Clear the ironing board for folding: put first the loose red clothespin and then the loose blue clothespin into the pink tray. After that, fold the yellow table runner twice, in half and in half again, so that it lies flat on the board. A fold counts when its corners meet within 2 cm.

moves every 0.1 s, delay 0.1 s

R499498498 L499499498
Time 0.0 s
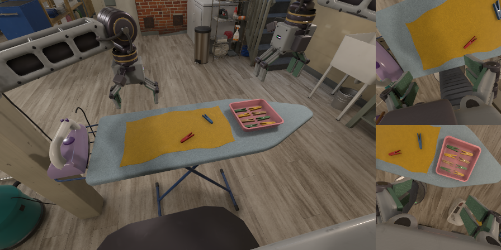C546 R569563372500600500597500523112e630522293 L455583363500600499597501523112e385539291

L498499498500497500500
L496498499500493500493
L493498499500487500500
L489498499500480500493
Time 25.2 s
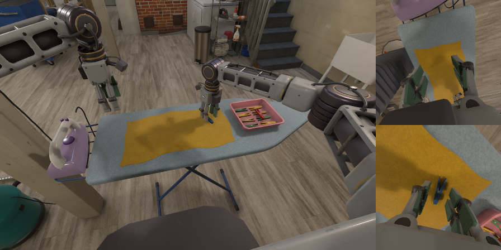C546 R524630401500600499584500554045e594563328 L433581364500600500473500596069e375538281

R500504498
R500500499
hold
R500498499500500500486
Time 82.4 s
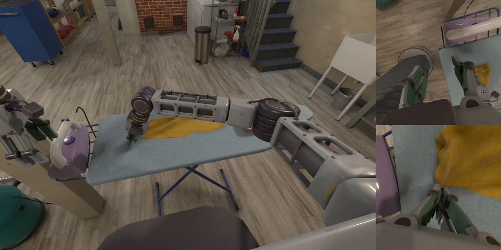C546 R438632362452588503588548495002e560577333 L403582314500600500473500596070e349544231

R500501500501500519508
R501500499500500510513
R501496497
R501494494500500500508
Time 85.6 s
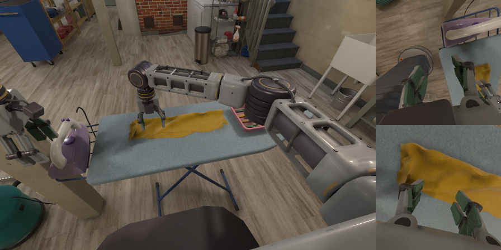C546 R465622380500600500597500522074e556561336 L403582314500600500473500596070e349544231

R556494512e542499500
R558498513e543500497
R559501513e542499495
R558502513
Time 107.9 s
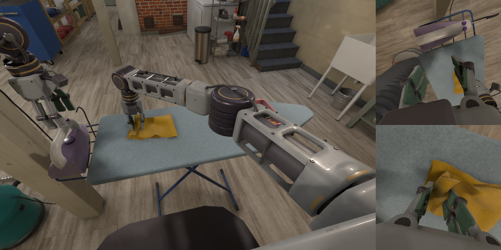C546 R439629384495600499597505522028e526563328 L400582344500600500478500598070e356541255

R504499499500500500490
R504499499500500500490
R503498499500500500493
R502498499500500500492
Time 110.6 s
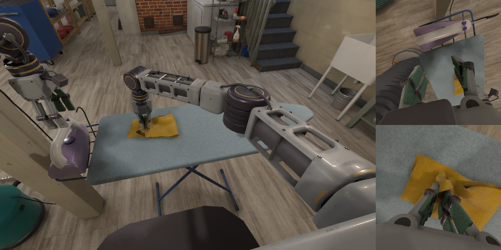C546 R449631386494600499597506523011e537565332 L400582344500600500478500598070e356541255

R503500499
hold
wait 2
R504499499
R506498500
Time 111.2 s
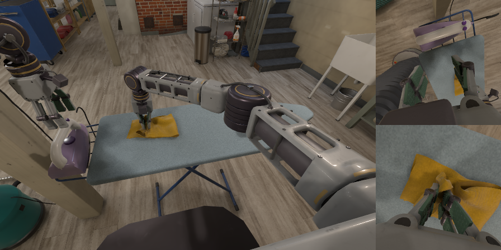C546 R449631386495600499597505523011e537564332 L400582344500600500478500598070e356541255

R510498501
R513498501
R514498501
R512498501
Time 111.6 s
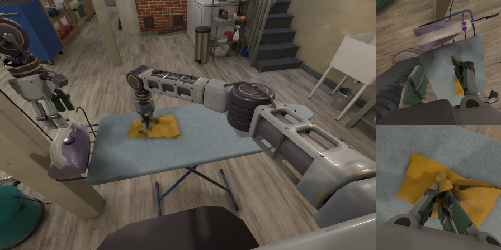C546 R452630387495600499597505523011e541564333 L400582344500600500478500598070e356541254

R508497501
R502496499
R496494498
R492493497
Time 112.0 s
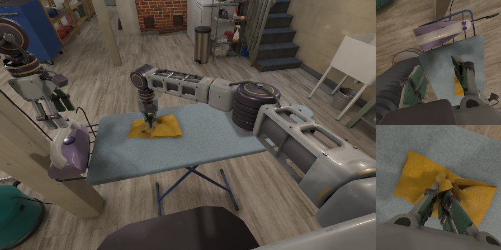C546 R454630387495600499597505523010e542564333 L400582344500600500478500598070e356541254

R491493496
R494495497
R497496498
hold
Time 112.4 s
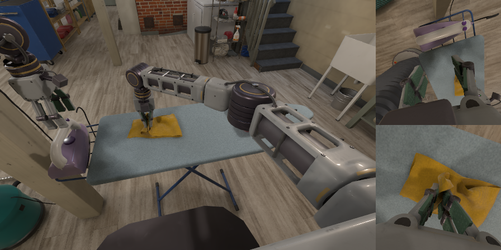C546 R451628387495600499597505523010e539563332 L400582344500600500478500598070e356541254

hold
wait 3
R501499499
hold
hold
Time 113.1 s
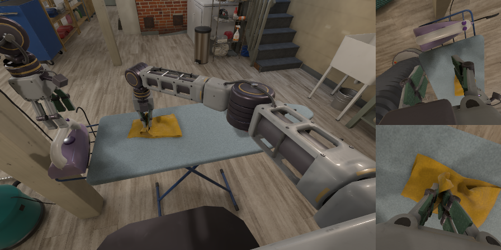C546 R450628387495600499597505523010e539563332 L400582344500600500478500598070e356541254

R501498499
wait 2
R499498498
R496498498500501500510
R493498497
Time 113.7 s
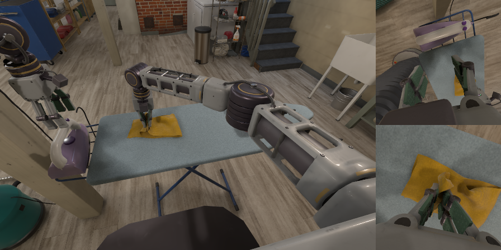C546 R450628387495600499597505523010e538563332 L400582344500600500478500598070e356541254

R492498497500500500512
R493498496
R495498497500500500519
R496498497
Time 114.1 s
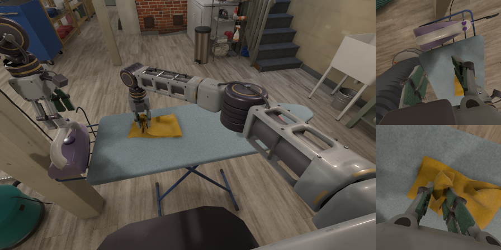C546 R446628386495600499597505522030e534563331 L400582344500600500478500598070e356541254

R496498497501500500528
R496499498
R496499498500500500519
R497498498
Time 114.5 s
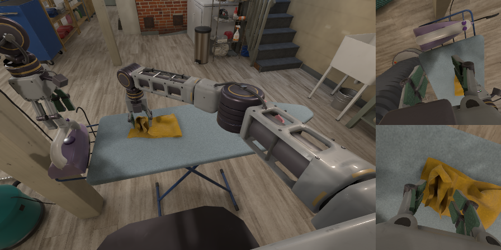C546 R444628385496600499597504522066e531563330 L400582344500600500478500598070e356541254

R498498498
R500498498
hold
hold
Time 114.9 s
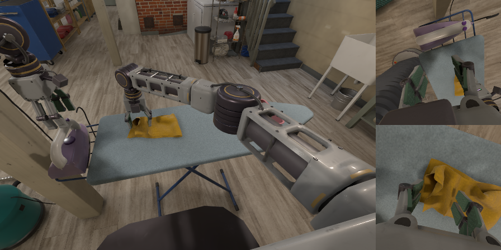C546 R442628385496600499597504522075e530563329 L400582344500600500478500598070e356541254

hold
R500500499500500501510
R499502499500500501528
R498505499
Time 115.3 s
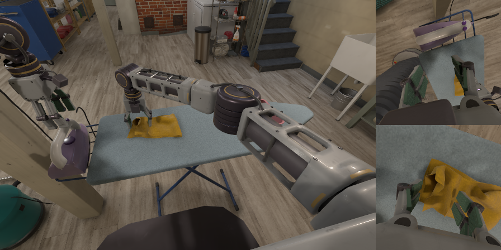C546 R442628385495600499597505522084e529563329 L400582344500600500478500598070e356541254

R497507499500500500516
R497510498
R498511498500500500492
R496507497500500502500
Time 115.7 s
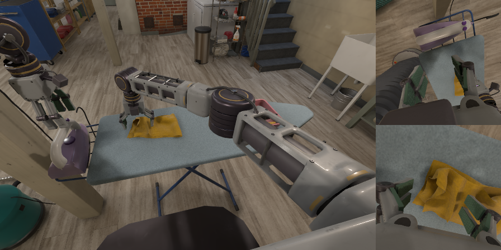C546 R440632385495600499597505522108e526565328 L400582344500600500478500598070e356541254

R492500497500500504482
R489494496499500506500
R488492495499500507480e493497499
R487492495499500507500
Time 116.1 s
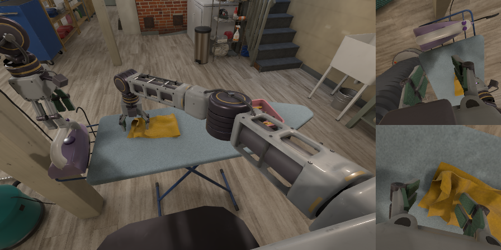C546 R436633384489599497597511522087e525566327 L400582344500600500478500598070e356541254

R487492495499500507474
R487493495498500508500
R488492495499500507487
R493485497500500503500
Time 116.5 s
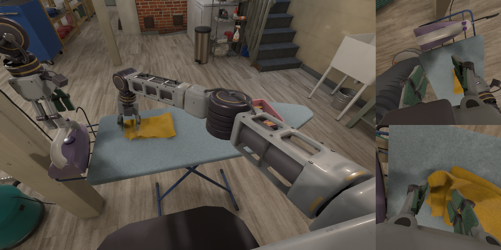C546 R430630383479598495595522522053e525566327 L400582344500600500478500598070e356541254

R498479498501500498500
R508475500502500492500
R515476501502500488503
R518480502502500489500
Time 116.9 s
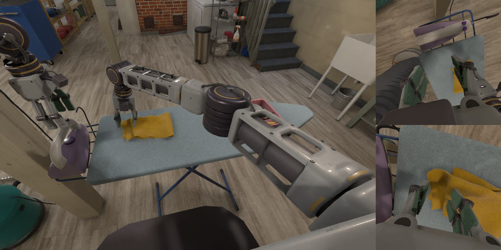C546 R430622383485599497596516522052e522562326 L400582344500600500478500598070e356541254

R516485501502500492500
R511492500501500495500
R505496499
hold
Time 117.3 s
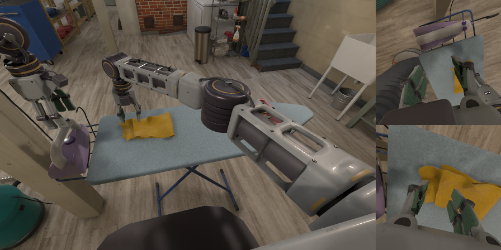C546 R435618384495600499597505522055e521558326 L400582344500600500478500598070e356541255

hold
hold
hold
R504498498
hold
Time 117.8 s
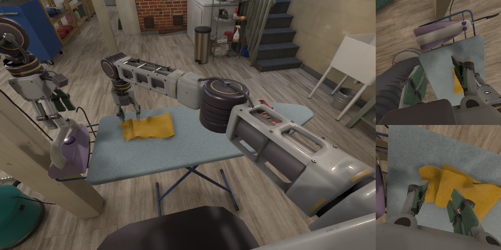C546 R434618384495600499597505522055e520558326 L400582344500600500478500598070e356541254

hold
R502499498
hold
hold
R504503495501500499500
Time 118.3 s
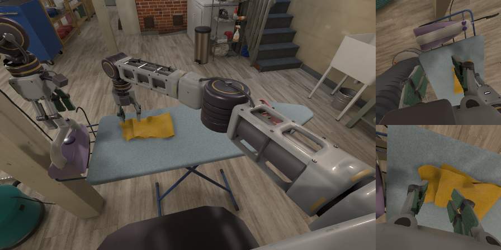C546 R435618384495600499597505522055e521558326 L400582344500600500478500598070e356541254

R507509491501500498495
R510516487500500498500
R511521486500500497497
R509522488e503509501
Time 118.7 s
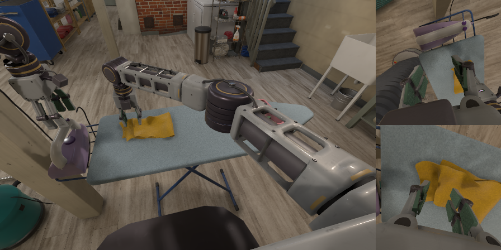C546 R437622381497600500597503522050e525560328 L400582344500600500478500598070e356541255

R506521492
R503517496
R502514497500500500500
R502507499
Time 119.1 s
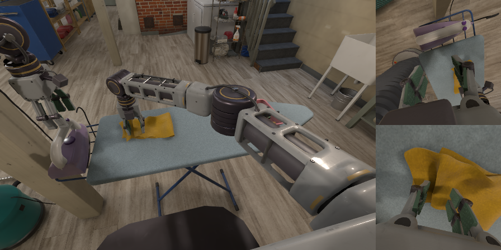C546 R439632378500600500597501522048e527564328 L400582344500600500478500598070e356541254

R503502499500500500510
R505500499
R506501500500500500519
R506501500
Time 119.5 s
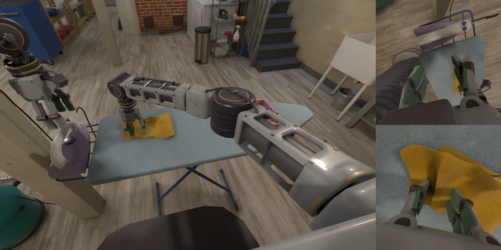C546 R439634378500600500597500522057e527565328 L400582344500600500478500598070e356541255

R506501500500500500507
R507501500
R507501500500500500509
R507501500
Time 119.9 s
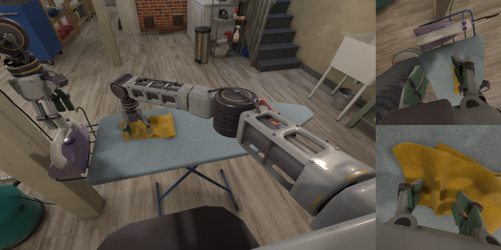C546 R441635378500600500597500522075e529566329 L400582344500600500478500598070e356541255

R507501500500500500509
R507501500
R507502500501500500509
R506502500
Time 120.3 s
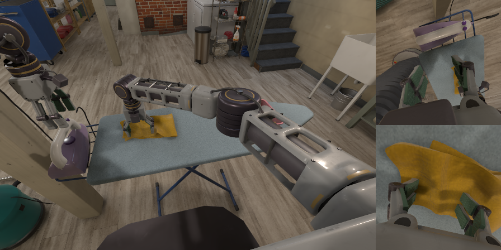C546 R444636379500600500597500522094e532566330 L400582344500600500478500598070e356541255

R506501500500500500503
hold
R503498500
R502492499
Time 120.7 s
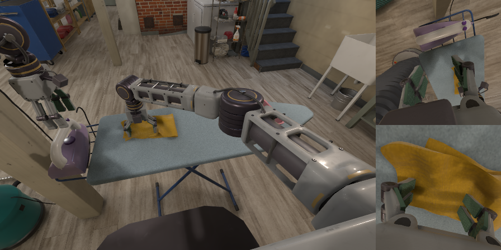C546 R445637379500600500597500522102e533567330 L400582344500600500478500598070e356541255

R502484500
R501476502
R500472504e491486500
R499475504
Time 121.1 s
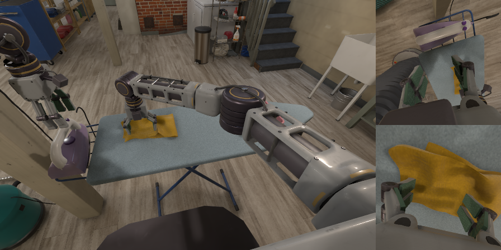C546 R445630380500600500597500522102e533563331 L400582344500600500478500598070e356541254

R500480504
R501489501
hold
hold
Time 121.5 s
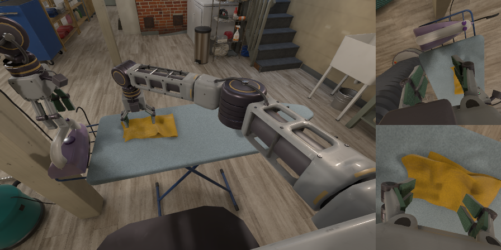C546 R445623382500600500597500522102e532560331 L400582344500600500478500598070e356541254

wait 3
R501499499
hold
R501498499
hold
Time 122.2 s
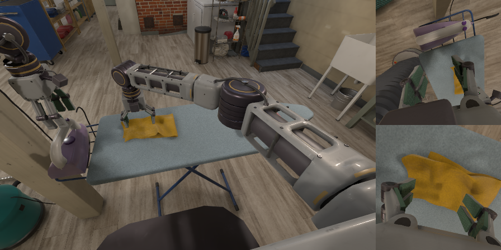C546 R444624382500600500597500522102e532560331 L400582344500600500478500598070e356541254

hold
R505499502500500500490
R509499505500500500471
R515499508
R518499511500500500460
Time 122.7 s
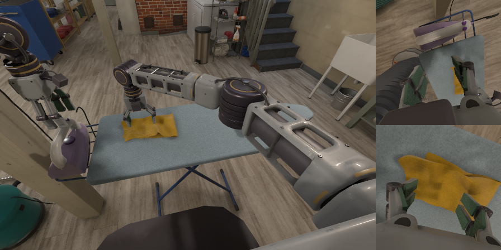C546 R446624383500600500597500522087e533560331 L400582344500600500478500598070e356541254

R520499512500500500476
R520499512500500500478
R519499512
R519499511500500500471
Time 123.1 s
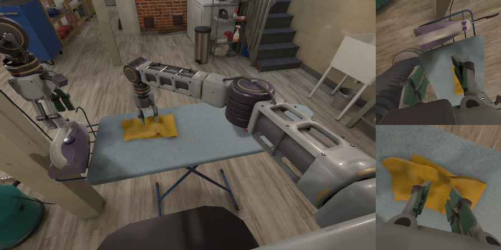C546 R454624389500600500597500522037e537561332 L400582344500600500478500598070e356541254

R519499511
R519500511500500501473e505498502
R518501512
R516503510
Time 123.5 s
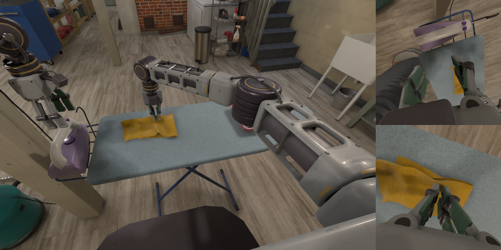C546 R461625394500600500598500522000e542561333 L400582344500600500478500598070e356541254

R510510505
R505516501
R502517499
R502515499
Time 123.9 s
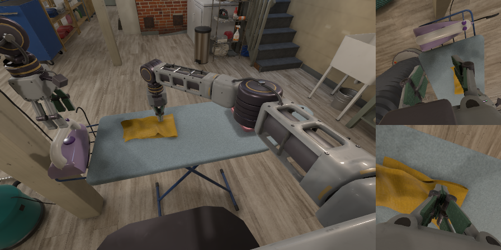C546 R464630397500600500597500522000e543562333 L400582344500600500478500598070e356541254

R502509499
R503504499
R506502499
R509502500
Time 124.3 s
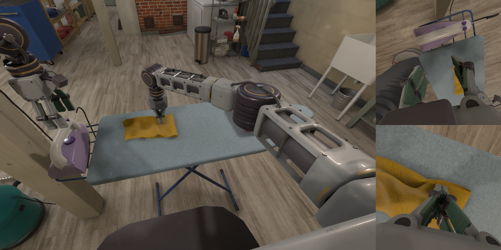C546 R465633397499600500597501522000e543565333 L400582344500600500478500598070e356541254

R512501500
R513500501
R514500501
R514499501
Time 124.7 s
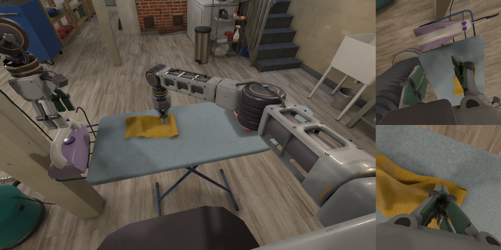C546 R469634398499600500597501522000e547565334 L400582344500600500478500598070e356541254

R513499501
R513499501
R513499501
R513499502
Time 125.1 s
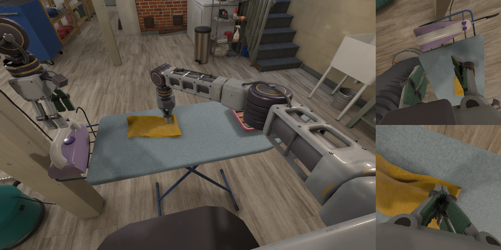C546 R474634399499600500597501522000e552565334 L400582344500600500478500598070e356541254

R511499501
R508498500
R505493500
R502487499e496492501
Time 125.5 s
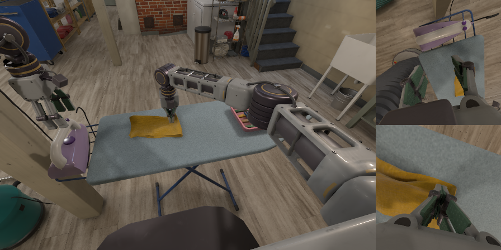C546 R477634400500600500597500522000e554565335 L400582344500600500478500598070e356541254

R497480495
R493475491
R488472486
R487472484
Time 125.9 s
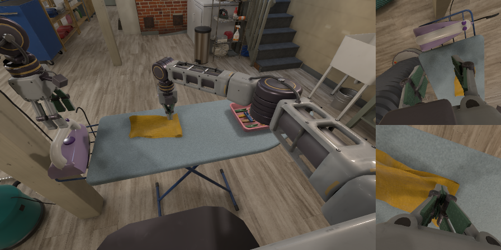C546 R475626398500600500598500522000e555562335 L400582344500600500478500598070e356541254

R488476486
R492482490
R496490494
hold
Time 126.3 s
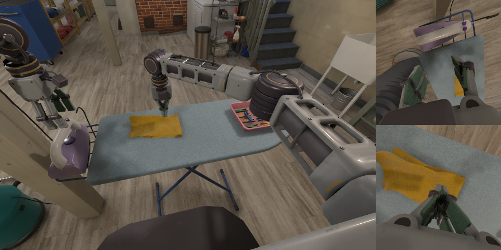C546 R470618393500600500597500522000e555558336 L400582344500600500478500598070e356541254

hold
hold
R508502502 L507503507500500500491
R515506506 L514509517500500500472
R524511511 L522517529
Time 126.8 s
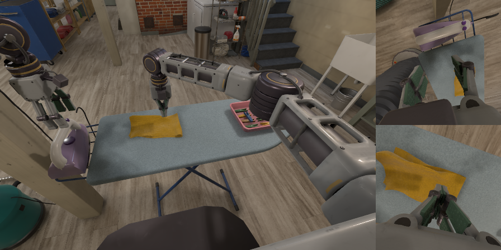C546 R471618393500600500597500522000e555558336 L400582345500600500478500598069e356541256

R529514514e511505500 L527522538500500500465
R528516513e508504501 L529524541
R522517510 L530525541501500500474
R514520504 L529524540
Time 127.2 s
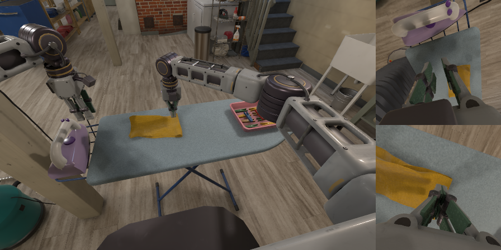C546 R481624398500600500598501522000e560560335 L410591360500600499478501598022e364543270

R506521501 L528524539501500501486
R502517499 L527524535
R501510499 L525525531501500500500
R500501498 L523525528
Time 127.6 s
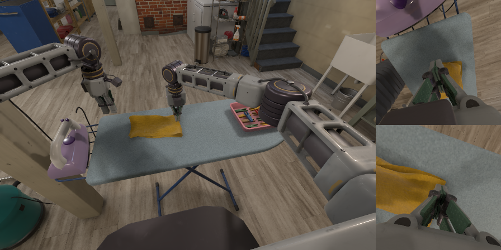C546 R484632400500600500598500522000e562564335 L422602377500600499478501598000e378546286

R500491498500500500510 L521526526
R504477498501500500507 L520525524
R510468496501500500521 L518524521
R524464492 L512523515
